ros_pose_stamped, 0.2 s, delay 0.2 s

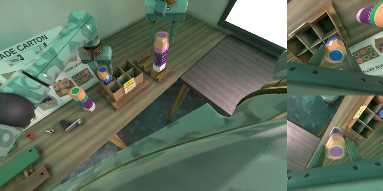R 420 -271 302, -4 -2 -100, 50 86 -4, 53. L 512 -45 156, 2 0 -100, 49 87 1, 53. Base. Camera 113 -31 585, 42 -23 -88, -48 -88 0
right_pose: {position: {x: 0.4199, y: -0.2711, z: 0.3019}, orientation: {x: -0.262, y: -0.965, z: 0.017, w: 0.018}}
right_gripper: {position: 0.0532}
left_pose: {position: {x: 0.5121, y: -0.0450, z: 0.1564}, orientation: {x: 0.255, y: 0.967, z: 0.002, w: 0.008}}
left_gripper: {position: 0.0531}
base: {forward: 0.0000, left: 0.0000, turn_left: 0.000}

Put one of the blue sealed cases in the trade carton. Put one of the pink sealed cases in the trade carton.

right_pose: {position: {x: 0.4202, y: -0.2711, z: 0.3019}, orientation: {x: -0.262, y: -0.965, z: 0.017, w: 0.018}}
right_gripper: {position: 0.0492}
left_pose: {position: {x: 0.5117, y: -0.0445, z: 0.1558}, orientation: {x: 0.255, y: 0.967, z: 0.002, w: 0.008}}
left_gripper: {position: 0.0681}
base: {forward: 0.0001, left: 0.0001, turn_left: 0.000}
